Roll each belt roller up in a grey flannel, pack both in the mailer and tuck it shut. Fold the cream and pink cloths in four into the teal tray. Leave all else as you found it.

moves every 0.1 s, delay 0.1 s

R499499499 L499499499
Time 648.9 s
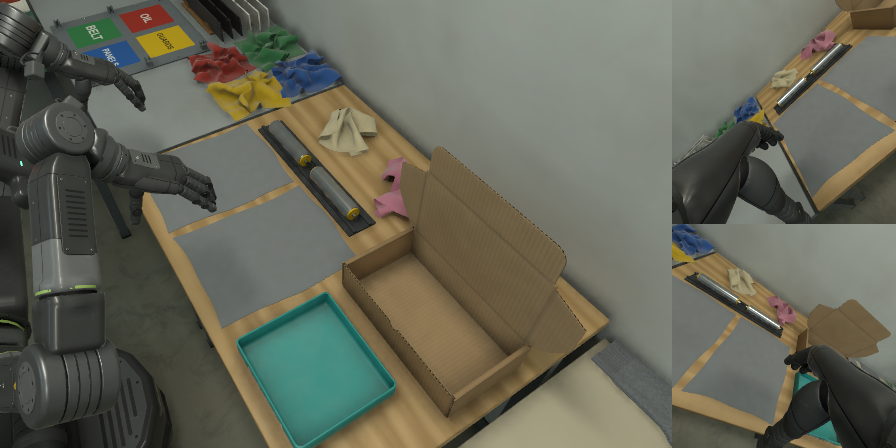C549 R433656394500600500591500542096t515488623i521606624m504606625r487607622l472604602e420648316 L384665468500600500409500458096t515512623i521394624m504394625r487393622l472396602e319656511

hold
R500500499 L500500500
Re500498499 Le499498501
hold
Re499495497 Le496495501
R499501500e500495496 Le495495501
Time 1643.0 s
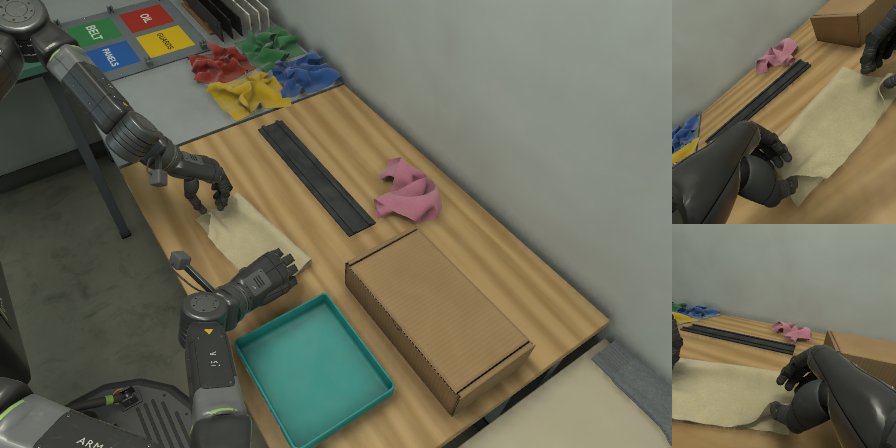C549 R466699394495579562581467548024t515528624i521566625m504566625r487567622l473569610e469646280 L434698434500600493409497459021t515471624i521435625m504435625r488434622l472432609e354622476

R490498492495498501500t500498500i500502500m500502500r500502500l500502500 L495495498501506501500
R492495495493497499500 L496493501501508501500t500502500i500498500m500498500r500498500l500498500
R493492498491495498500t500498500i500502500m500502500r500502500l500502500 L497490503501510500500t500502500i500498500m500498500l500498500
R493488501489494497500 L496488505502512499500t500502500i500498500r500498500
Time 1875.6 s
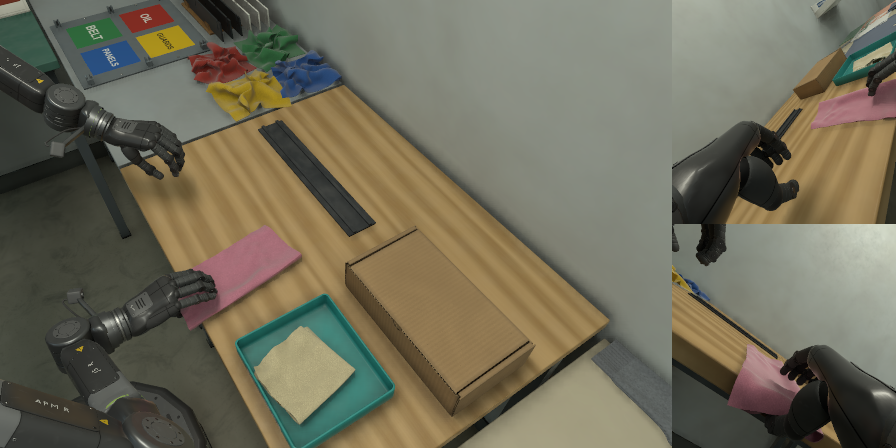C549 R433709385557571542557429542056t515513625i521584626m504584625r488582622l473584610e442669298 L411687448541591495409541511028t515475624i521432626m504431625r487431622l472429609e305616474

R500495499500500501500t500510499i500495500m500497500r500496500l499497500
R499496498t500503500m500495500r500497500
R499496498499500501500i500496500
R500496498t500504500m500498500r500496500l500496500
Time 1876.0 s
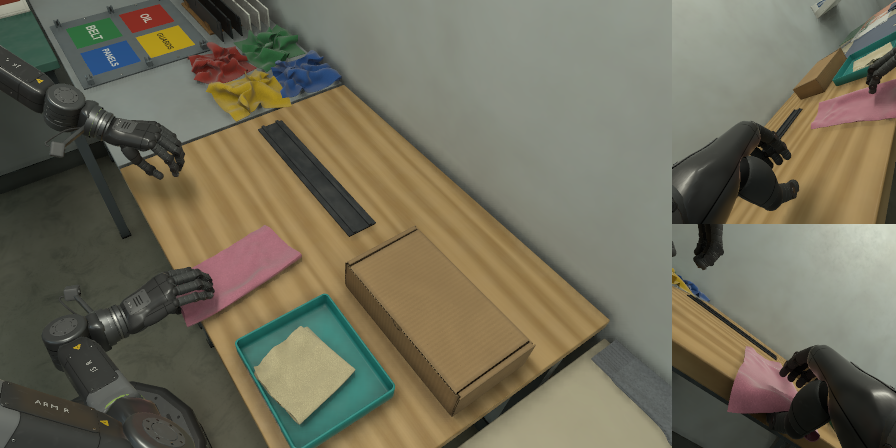C549 R433707385557571541557430542047t515518624i521579626m504580625r488579622l472581609e442668298 L411687448541591495409541510028t515475624i521432626m504431625r487431622l472429609e305616474

R500496499499500501500t500509499i500496500m500498500
R499496499t500510498i500496499r500496500l500496500
R499496499500500502500t500498500i500496500m500495500
R500496498t500504500i500497500m500498500r500496500l500496500
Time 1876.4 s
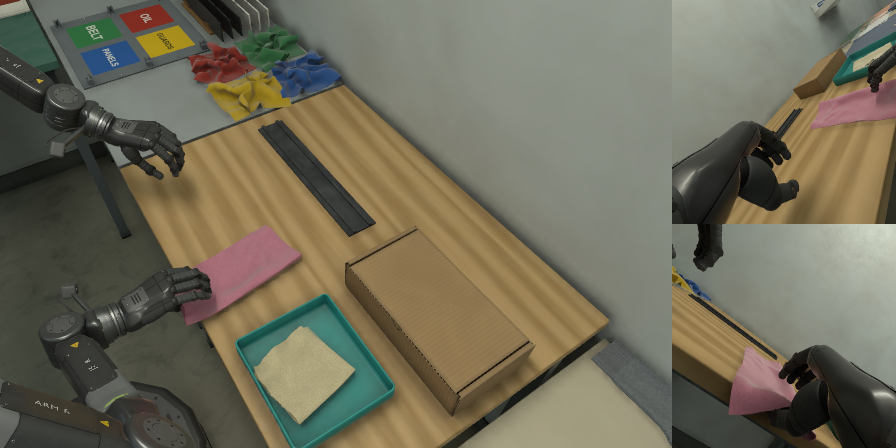C549 R432705385556572540558431543037t515524623i521575625m504577625r488575622l472577609e443668297 L411687448541591495409541510028t515475624i521432626m504431625r487431622l472429609e305616474

R500496498499500501500t500505500i500496500m500498500
R499496498499500501500t501509498i500496499m500498499r500497500l500497500
R500497499t500498500i500499500m500499500r500499500l500499500
Rt500494501m500497500r500501500l500501500
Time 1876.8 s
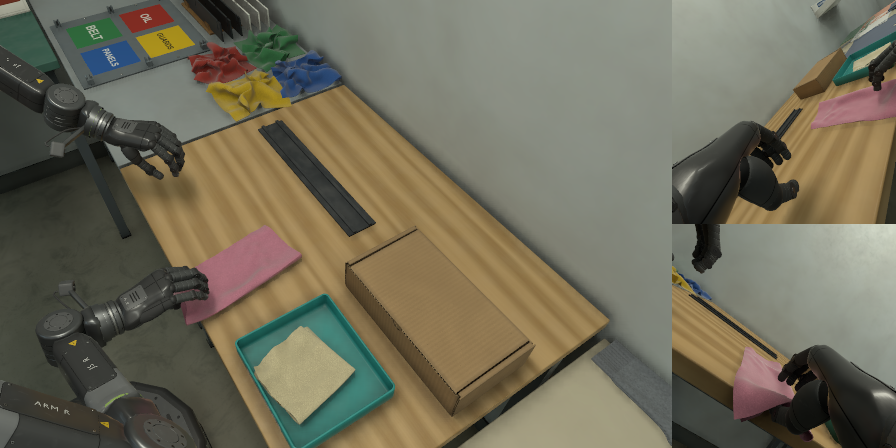C549 R432704384554574540560433544028t516529623i521571625m504574625r488571622l472573609e443667297 L411687448541591495409541510028t515475624i521432626m504431625r487431622l472429609e305616474

Rl500501500
hold
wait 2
R499500499t500502500i500499500r500496500l500496500
R499500498499500501500t500507499i500497500m500499500r500495500l500495500
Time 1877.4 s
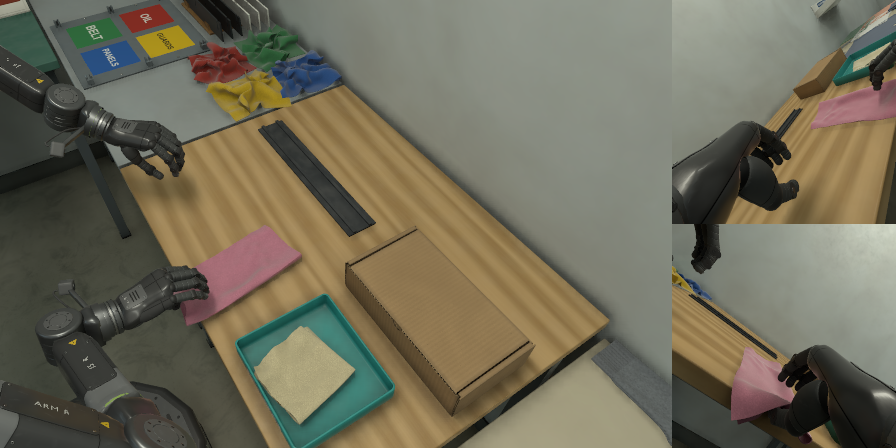C549 R432704384554574540560433544034t515523624i521572625m504572625r488572622l472574609e443667297 L411687448541591495409541510028t515475624i521432626m504431625r487431622l472429609e305616474

R499500498t500503500i500496500m500496500r500497500l500497500
Rt500507499m500498500r500497500l500497500
R499500499500500501500t500499500l500499500
R498500498t500502500i500496500m500495500r500497500l500497500
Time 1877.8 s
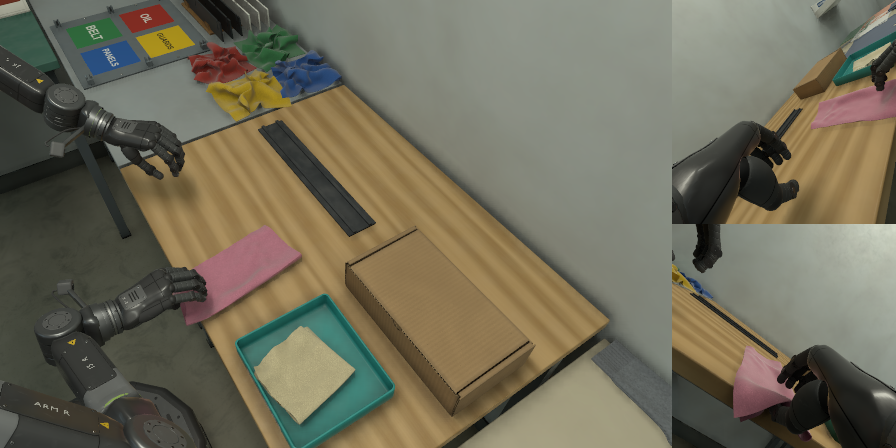C549 R432704384554575539560434544025t515528624i521568625m504569625r488567622l472569609e443667297 L411687448541591495409541511028t515475624i521432626m504431625r487431622l472429609e305616474

R498499498499500501500m500495500
Rt500502501i500495500m500495500r500497500l500496500
R500500499499500501500t500501500i500499500m500499500r500497500
Rt500506499i500496499m500498500r500494500l500495500
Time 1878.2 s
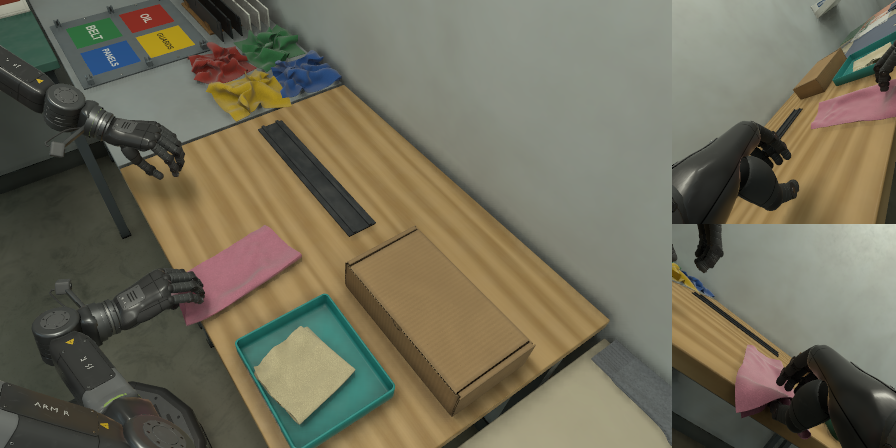C549 R431704384553576538561435545020t515529624i521564625m504564625r488564622l472566609e443667297 L411687448541591495409541510028t515475624i521432626m504431625r487431622l472429609e305616474

R499500498t500502500i500498500m500498500r500498500l500498500
R499501498500501501500t500502500m500499500r500497500l500496500
R499501498t501510497i500494499m500497499r500497500l500497500
R499501498499500501500t500503500i500496500m500495500r500498500l500498500e502498502
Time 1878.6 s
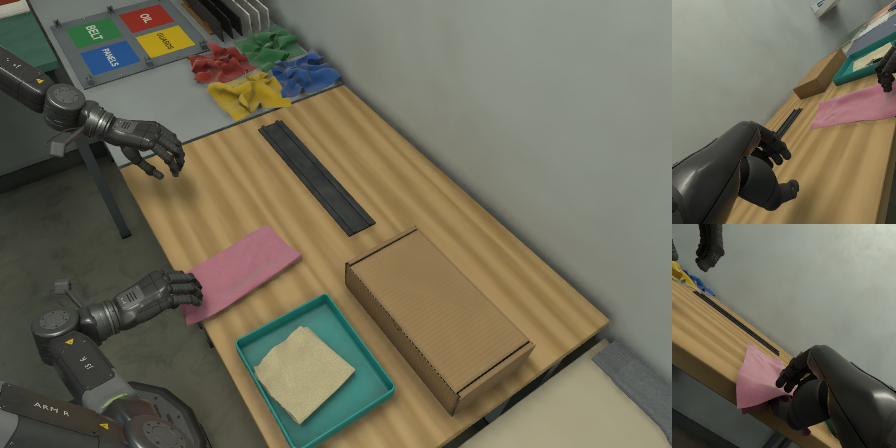C549 R430705383552577537562436545015t515532624i521561625m504563625r488560622l472562609e442668297 L411687448541591495409541510028t515475624i521432626m504431625r487431622l472429609e305616474

Rt499502501
R499500499499500501500t499499501i500499500m499500500r500497500l500497500
R499500498t501515495i500491497m500497498r500495500l500495500
R499500498500500501500t503526489i499485495m500493497r500495500l500495500
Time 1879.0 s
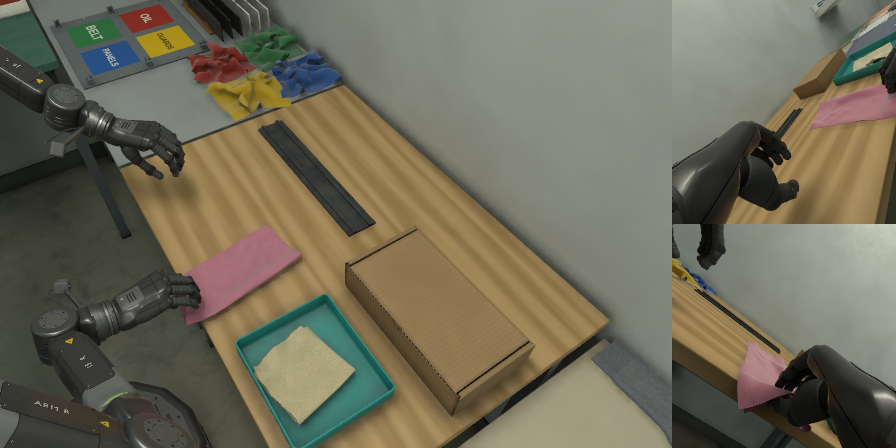C549 R430705383551578536563438546006t515536624i521557625m504559625r488557622l472559609e443667297 L411687448541591495409541510028t515475624i521432626m504431625r487431622l472429609e305616474

R500501498t503526488i499486494m501492497
R500501498500500501500
Rt504524488i499484493m500495498r500498500l500498500
hold
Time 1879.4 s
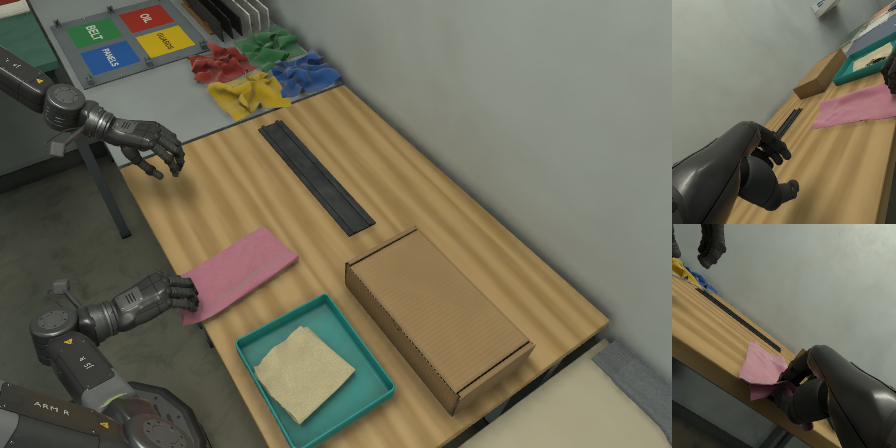C549 R430706382550579536564438546000t515542622i520556625m504555624r488552622l472554609e443668297 L411687448541591495409541510028t515475624i521432626m504431625r487431622l472429609e305616474

Rm500494498
hold
Rt504524488i500483493
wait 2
R502496501498500502500r500499500l500499500
R505492503497499503500
R507489505496499505500
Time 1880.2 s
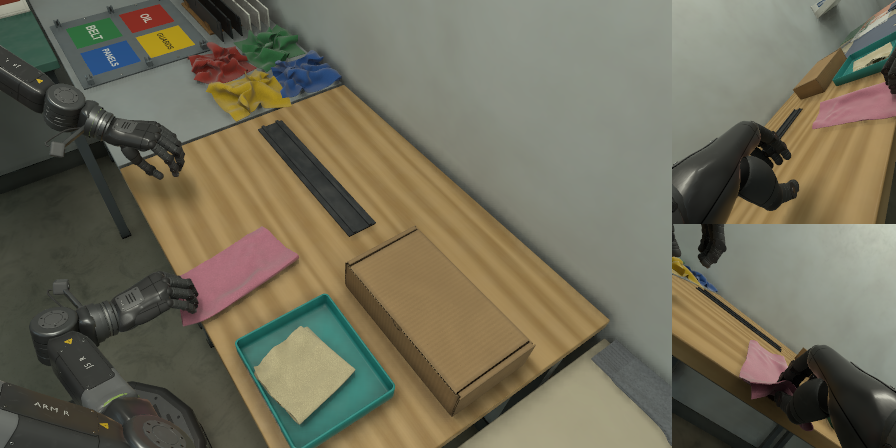C549 R430705383549580535565440547000t515542622i520556625m504555624r488551622l473553609e444666297 L411687448541591495409541511028t515475624i521432626m504431625r487431622l472429609e305616474

R508487505496499506500
R509485506495499507500
R510485507495499507500m501494497
R510485507495499507500i499482493e511485505
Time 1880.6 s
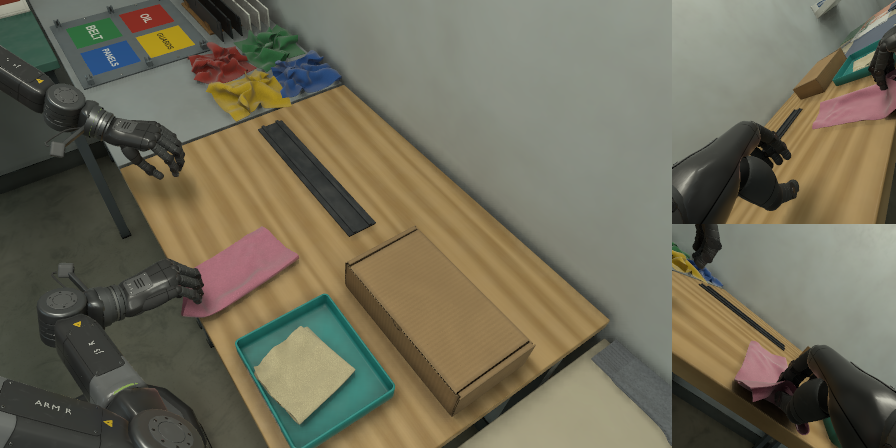C549 R433700386541586530569449552000t515542622i520556625m504555624r488550622l473552609e447662297 L411687448541591495409541511028t515475624i521432626m504431625r487431622l472429609e305616474

R510486506495499507500
R510487506495499507500
R509489506495500507500t504525488
R508489506495500506500
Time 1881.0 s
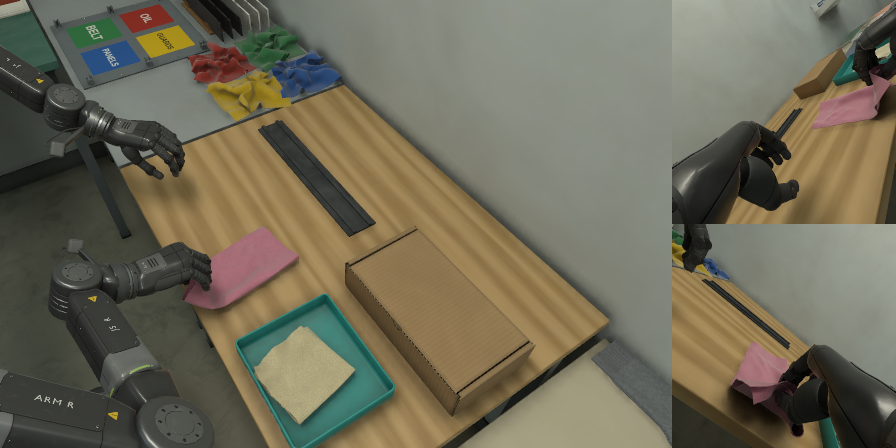C549 R437695388531592524573461556000t514542622i519556626m505555624r488550622l473552609e451657299 L411687448541591495409541510028t515475624i521432626m504431625r487431622l472429609e305616474

R508489506495499506500
R509490506495499506500m500493497
R509491506496500506500
R508491506496500506500
